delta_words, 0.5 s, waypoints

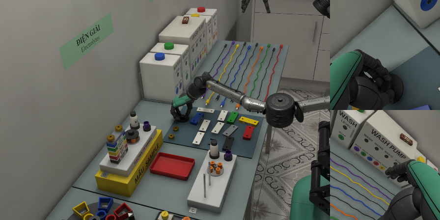R 389 590 1680, 0 100 0, -94 0 35, 96, tips 15 -12 123, 21 106 124, 4 106 125, -13 107 122, -28 104 102. L 4 903 1290, 0 100 0, 93 0 -37, 14, tips 15 -33 123, 22 -62 125, 4 -62 125, -12 -58 122, -28 -60 109. Base. Camera 929, -5 56 83, 100 8 0

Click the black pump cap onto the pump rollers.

R right 0 tipaway 0 L right 18 up 49 near 71 tipaway 0 close 14t502484494i499511497m500506498r500500500l500500500 B500501500
